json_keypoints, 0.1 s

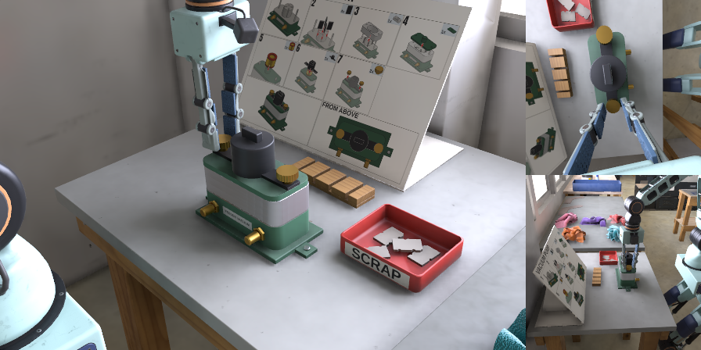R 409 71 137, 0 0 -100, -99 -15 0, 35. Camera -55 -538 513, 57 64 -51, 73 -68 -5
{"arm": {"points": [409.4, 70.9, 256.8, 436.1, 75.5, 136.7, 382.1, 67.2, 136.8]}}

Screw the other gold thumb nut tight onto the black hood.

{"arm": {"points": [409.5, 71.1, 256.8, 431.1, 87.5, 136.7, 387.0, 55.2, 136.8]}}
